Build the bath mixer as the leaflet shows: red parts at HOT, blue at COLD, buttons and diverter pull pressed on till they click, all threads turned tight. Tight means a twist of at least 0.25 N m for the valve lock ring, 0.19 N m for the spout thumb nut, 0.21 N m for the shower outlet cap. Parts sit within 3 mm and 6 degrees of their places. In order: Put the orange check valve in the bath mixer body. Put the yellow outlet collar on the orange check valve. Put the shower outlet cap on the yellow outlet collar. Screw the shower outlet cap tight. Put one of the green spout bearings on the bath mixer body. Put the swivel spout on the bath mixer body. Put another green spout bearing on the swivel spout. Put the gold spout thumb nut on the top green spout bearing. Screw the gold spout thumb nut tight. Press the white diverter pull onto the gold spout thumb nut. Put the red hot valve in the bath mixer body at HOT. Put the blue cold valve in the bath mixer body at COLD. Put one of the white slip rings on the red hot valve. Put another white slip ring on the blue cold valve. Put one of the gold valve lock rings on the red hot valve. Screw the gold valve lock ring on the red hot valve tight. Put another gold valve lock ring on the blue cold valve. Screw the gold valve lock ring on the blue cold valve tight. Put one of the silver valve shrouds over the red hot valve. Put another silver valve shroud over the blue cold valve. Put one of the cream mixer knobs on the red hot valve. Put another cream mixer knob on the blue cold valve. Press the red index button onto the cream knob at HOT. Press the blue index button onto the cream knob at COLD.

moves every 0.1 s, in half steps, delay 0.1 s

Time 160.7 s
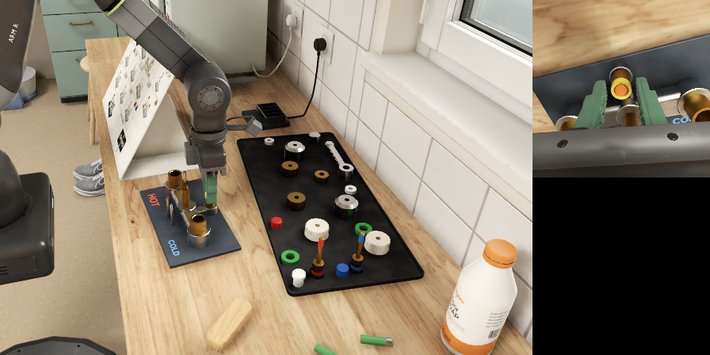C534 R476655458500600500525500403031e421522461

R518460525500488500500
R535464548500480500508
R550480567500472500500
R556496578500466498500
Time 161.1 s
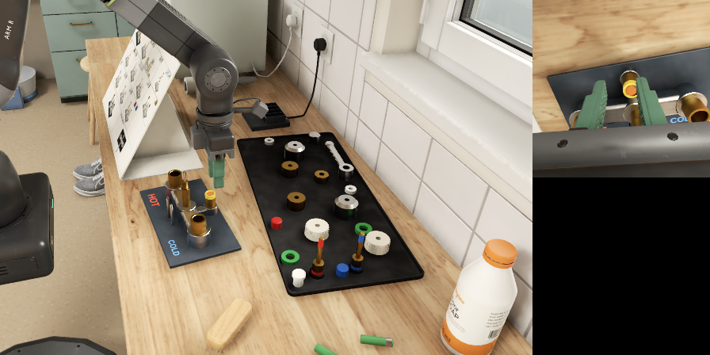C534 R481648464500600500534500406031e418521462

R559504583503464496500
R560504581503464496500
R560506581503464496500
R560506581503464496500
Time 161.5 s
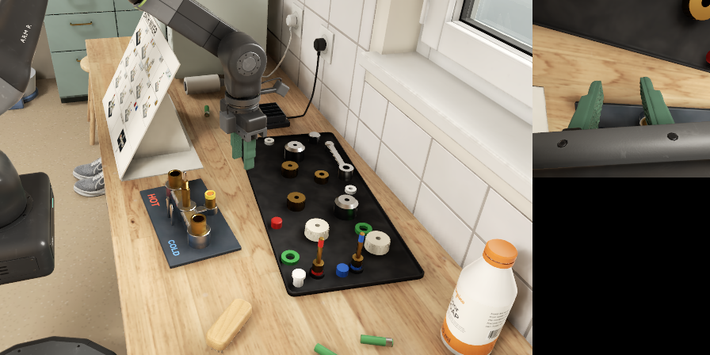C534 R494648481502600501557500418039e425526470

R560506581503466496500
R560504581505464497500
R560506581505464497500
R560506581505464497500
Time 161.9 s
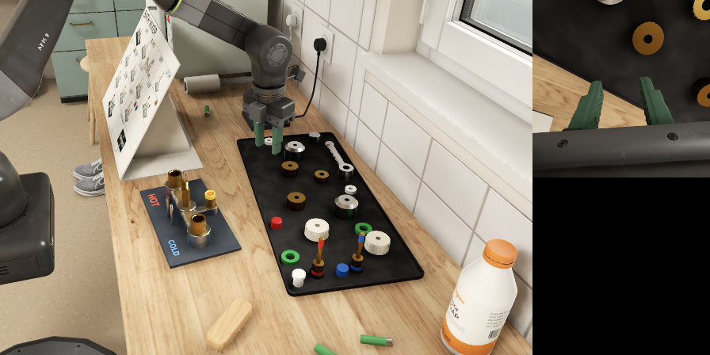C534 R507650499503600504577500436039e433535479

R560506581505464497500
R560504581505466497500
R560504581505466497500
R560506579504464499500
